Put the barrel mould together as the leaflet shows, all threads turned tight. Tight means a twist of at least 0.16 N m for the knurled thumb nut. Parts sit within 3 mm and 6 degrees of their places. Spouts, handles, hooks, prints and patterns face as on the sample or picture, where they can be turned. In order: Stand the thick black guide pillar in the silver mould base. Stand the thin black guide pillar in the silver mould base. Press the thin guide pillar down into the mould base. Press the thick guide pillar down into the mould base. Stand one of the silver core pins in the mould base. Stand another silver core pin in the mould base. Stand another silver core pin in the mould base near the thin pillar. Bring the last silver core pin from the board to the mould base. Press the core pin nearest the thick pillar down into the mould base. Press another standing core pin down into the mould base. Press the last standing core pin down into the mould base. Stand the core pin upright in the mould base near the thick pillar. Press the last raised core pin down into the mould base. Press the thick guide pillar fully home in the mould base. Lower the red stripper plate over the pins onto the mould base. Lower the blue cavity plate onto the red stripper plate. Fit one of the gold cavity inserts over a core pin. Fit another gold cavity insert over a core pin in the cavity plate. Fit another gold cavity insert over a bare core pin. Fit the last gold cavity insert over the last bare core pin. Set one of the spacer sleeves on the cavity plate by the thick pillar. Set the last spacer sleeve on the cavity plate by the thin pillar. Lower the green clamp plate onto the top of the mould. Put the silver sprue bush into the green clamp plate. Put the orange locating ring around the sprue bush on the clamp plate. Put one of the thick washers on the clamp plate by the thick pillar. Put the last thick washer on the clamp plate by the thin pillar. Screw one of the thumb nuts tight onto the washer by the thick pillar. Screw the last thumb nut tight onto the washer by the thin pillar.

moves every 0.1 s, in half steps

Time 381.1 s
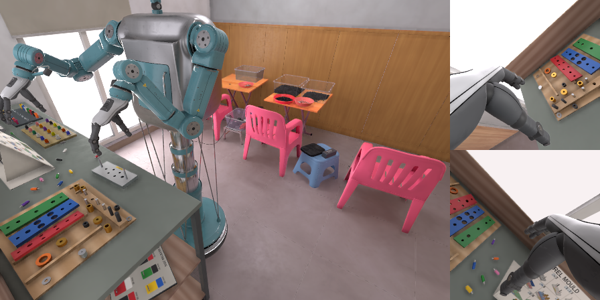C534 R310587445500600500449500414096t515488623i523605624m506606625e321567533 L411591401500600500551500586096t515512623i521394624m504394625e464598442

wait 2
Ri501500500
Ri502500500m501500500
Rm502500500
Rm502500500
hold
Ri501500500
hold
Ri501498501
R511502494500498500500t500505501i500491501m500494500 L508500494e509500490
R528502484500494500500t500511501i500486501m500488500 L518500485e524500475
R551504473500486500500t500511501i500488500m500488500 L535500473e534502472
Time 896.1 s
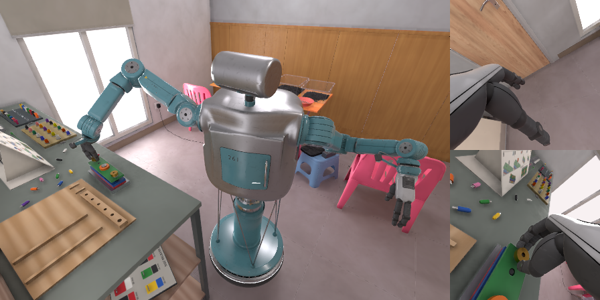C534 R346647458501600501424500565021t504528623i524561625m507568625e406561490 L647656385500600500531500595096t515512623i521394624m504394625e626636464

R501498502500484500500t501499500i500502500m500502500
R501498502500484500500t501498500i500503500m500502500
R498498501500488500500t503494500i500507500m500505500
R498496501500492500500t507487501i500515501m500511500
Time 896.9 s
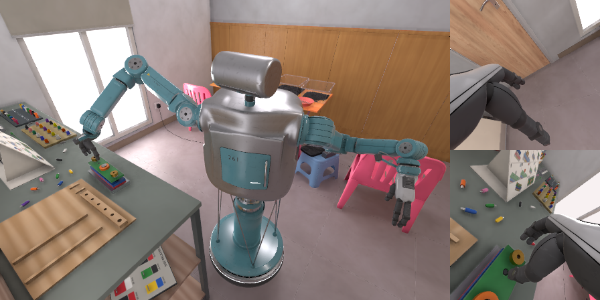C534 R346644458501600501417500555062t513509624i524585626m506587625e410558492 L647656385500600500531500595096t515512623i521394624m504394625e626636464

R510446512500480500500t501483499i499517499m500516500
R516456523500472500500t501487499i500513499
R520468530500466500500
R524480535500464500500i500502499
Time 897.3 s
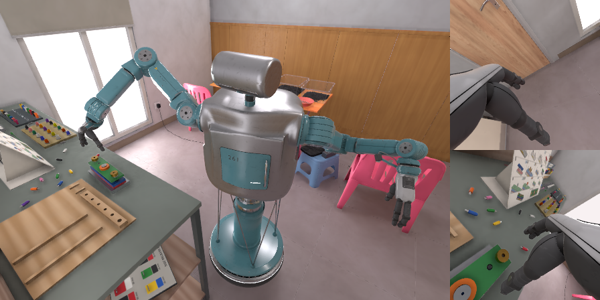C534 R350633463500600501407500538096t515489623i524604625m506605626e419552499 L647656385500600500531500595096t515512623i521394624m504394625e626636464

R527486535499466498500
R527488535499466498500
R524488535500466500500e553506545
R521488532500470500500e546550568
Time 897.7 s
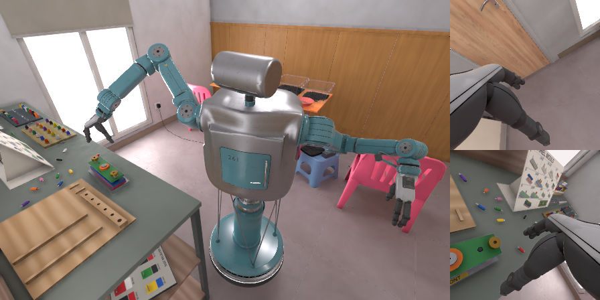C534 R355630470500600501401500513096t515488623i523601626m506606626e431551508 L647656385500600500531500595096t515512623i521394624m504394625e626636464

R519492529500476500500e539606590
R518494524502478499500e527648589
R518492524502478499500e522668570
R518492524500478500500e512678542
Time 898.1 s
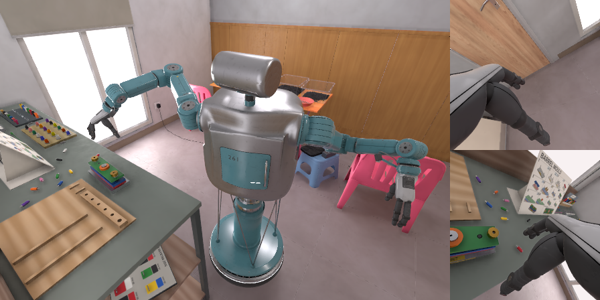C534 R359628476500600501400500496096t515488623i523601626m506606626e438579526 L647656385500600500531500595096t515512623i521394624m504394625e626636464

R514496520500484500500e503640516
R508498509e498568501
Re499514498
hold
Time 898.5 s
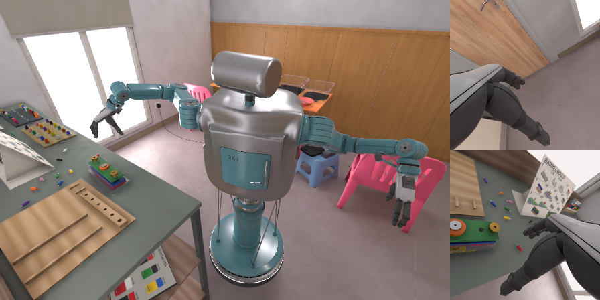C534 R361628479500600501401500488096t515488623i523601626m506606626e439597528 L647656385500600500531500595096t515512623i521394624m504394625e626636464

hold
hold
hold
hold
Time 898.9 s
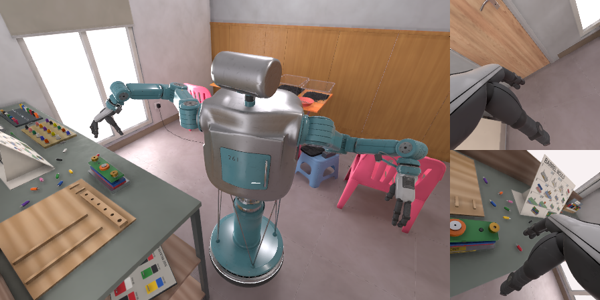C534 R361628479500600501401500489096t515488623i523601626m506606626e439597528 L647656385500600500531500595096t515512623i521394624m504394625e626636464

hold
hold
hold
hold
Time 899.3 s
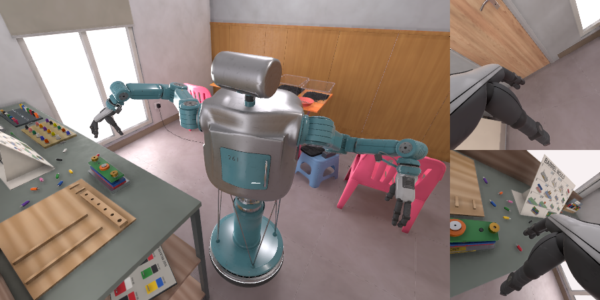C534 R361628479500600501401500489096t515488623i523601626m506606626e439597528 L647656385500600500531500595096t515512623i521394624m504394625e626636464

done
